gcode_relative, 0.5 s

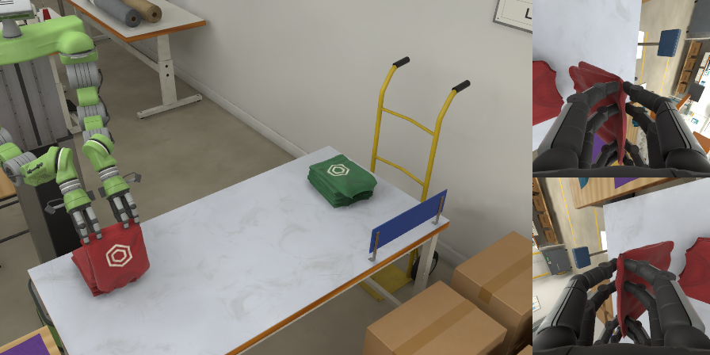R 745 -59 293, 67 0 -75, -75 0 -67, 2, tips 19 -8 148, 18 10 146, -18 9 146, -18 -10 148. L 744 63 291, 67 1 -74, 74 0 67, 1, tips 18 7 147, 18 -10 146, -18 -9 146, -18 10 148. Base. Camera 2010 -321 1322, -67 48 -57, 59 81 -1

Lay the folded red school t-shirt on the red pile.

T1 G91 G1 X-21.7 Y-0.2 Z-44.5 A-0.3 B-0.3 C0.4 S0.0
T2 G91 G1 X-24.0 Y0.2 Z-43.1 A0.0 B0.0 C0.0 S0.0
